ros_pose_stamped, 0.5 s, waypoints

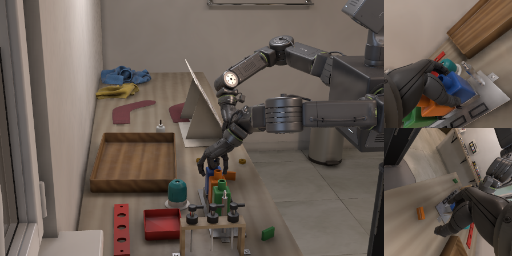R 424 -254 147, 24 7 -97, -28 96 0, 43, tips 13 2 104, 13 77 107, 5 37 63, -8 33 55, -18 33 50. L 505 -76 110, 0 -1 -100, -100 0 0, 56, tips 13 -4 105, 20 -73 106, 6 -73 105, -9 -35 48, -19 -34 44. Base. Camera 783 1461 835, -12 -93 -35, -99 13 2
right_pose: {position: {x: 0.4236, y: -0.2535, z: 0.1475}, orientation: {x: -0.138, y: 0.983, z: 0.020, w: 0.123}}
right_gripper: {position: 0.0428}
right_thumb: {thumb_x: 0.0126, thumb_y: 0.0016, thumb_z: 0.1044}
right_index: {index_x: 0.0128, index_y: 0.0771, index_z: 0.1071}
right_middle: {middle_x: 0.0049, middle_y: 0.0369, middle_z: 0.0626}
right_ring: {ring_x: -0.0082, ring_y: 0.0335, ring_z: 0.0552}
right_little: {little_x: -0.0178, little_y: 0.0325, little_z: 0.0496}
left_pose: {position: {x: 0.5052, y: -0.0755, z: 0.1096}, orientation: {x: 0.707, y: -0.707, z: 0.003, w: 0.001}}
left_gripper: {position: 0.0562}
left_thumb: {thumb_x: 0.0128, thumb_y: -0.0042, thumb_z: 0.1048}
left_index: {index_x: 0.0203, index_y: -0.0731, index_z: 0.1056}
left_middle: {middle_x: 0.0058, middle_y: -0.0730, middle_z: 0.1053}
left_ring: {ring_x: -0.0088, ring_y: -0.0351, ring_z: 0.0483}
left_little: {little_x: -0.0186, little_y: -0.0341, little_z: 0.0441}
base: {forward: 0.0000, left: 0.0000, turn_left: 0.000}

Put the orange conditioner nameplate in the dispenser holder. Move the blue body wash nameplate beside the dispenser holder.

right_pose: {position: {x: 0.4182, y: -0.2402, z: 0.0656}, orientation: {x: -0.521, y: 0.815, z: 0.140, w: 0.214}}
right_gripper: {position: 0.0426}
right_thumb: {thumb_x: 0.0126, thumb_y: 0.0018, thumb_z: 0.1044}
right_index: {index_x: 0.0127, index_y: 0.0803, index_z: 0.1054}
right_middle: {middle_x: 0.0049, middle_y: 0.0359, middle_z: 0.0626}
right_ring: {ring_x: -0.0082, ring_y: 0.0334, ring_z: 0.0551}
right_little: {little_x: -0.0176, little_y: 0.0325, little_z: 0.0497}
left_pose: {position: {x: 0.5034, y: -0.0584, z: 0.1744}, orientation: {x: 0.590, y: -0.807, z: -0.015, w: 0.012}}
left_gripper: {position: 0.0620}
left_thumb: {thumb_x: 0.0129, thumb_y: -0.0010, thumb_z: 0.1047}
left_index: {index_x: 0.0202, index_y: -0.0768, index_z: 0.1054}
left_middle: {middle_x: 0.0058, middle_y: -0.0769, middle_z: 0.1052}
left_ring: {ring_x: -0.0087, ring_y: -0.0346, ring_z: 0.0541}
left_little: {little_x: -0.0176, little_y: -0.0337, little_z: 0.0480}
base: {forward: 0.0002, left: -0.0001, turn_left: -0.001}
